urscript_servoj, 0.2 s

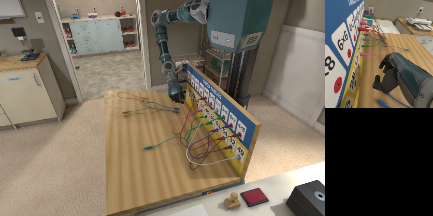R joints 32 79 -102 121 123 -8 -60, 171 -156 101, -36 31 -88, 65 76 0, 12, tips 17 28 106, 18 66 108, 6 44 74, -10 40 66, -21 39 60. Torso joints 859. Base. Camera 771 601 689, -43 -72 -55, -85 53 -4
servoj([0.5665, 1.3849, -1.7853, 2.1047, 2.1435, -0.1429, -1.0400])
rq_move(223)
set_thumb([0.017, 0.028, 0.106])
set_index([0.018, 0.066, 0.108])
set_middle([0.006, 0.044, 0.074])
set_ring([-0.010, 0.040, 0.066])
set_little([-0.021, 0.039, 0.060])
set_torso([0.859])
set_base([0.000, 0.000, 0.0000])

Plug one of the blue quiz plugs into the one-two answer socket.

servoj([0.2794, 1.3957, -1.5137, 2.0319, 2.4771, -0.1911, -1.3965])
rq_move(222)
set_thumb([0.017, 0.027, 0.106])
set_middle([0.006, 0.043, 0.073])
set_ring([-0.010, 0.040, 0.065])
set_little([-0.021, 0.039, 0.059])
